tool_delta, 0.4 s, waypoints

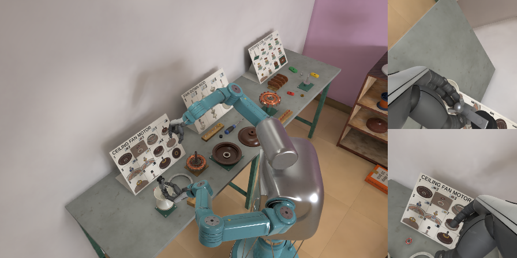R -134 1111 1064, -16 94 -30, -71 10 70, 31, tips 15 15 124, 15 79 125, 7 44 74. L -185 1267 879, -77 0 64, 30 -88 36, 25, tips 15 -27 124, 23 -67 126, 7 -67 125. Base. Camera 1488, -3 70 71, 100 4 0

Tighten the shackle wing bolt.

Rt500500500i500500500m500500500 L501500491500500500519t501511500i500491500m500489500 B500500500
